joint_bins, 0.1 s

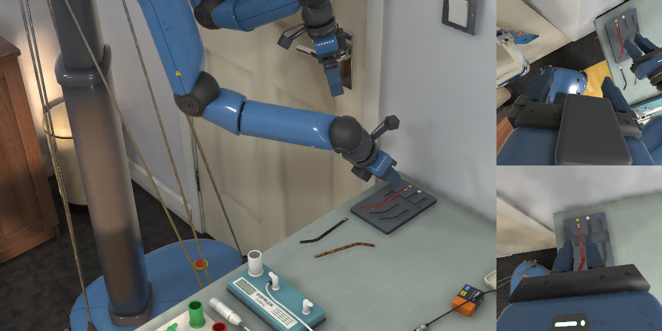R joints 20 5 80 35 -65 115, 554 -263 864, 51 37 -78, 59 -81 0, 26. L joints -44 20 99 -9 -109 40, 455 -97 1028, 21 0 -98, 0 -100 0, 94. Torso joints 795. Camera 210 -1690 1947, 2 81 -58, 100 -6 -6

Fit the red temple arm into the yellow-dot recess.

132 125 137 128 122 128 159 128 128 128 128 128 128 255 128
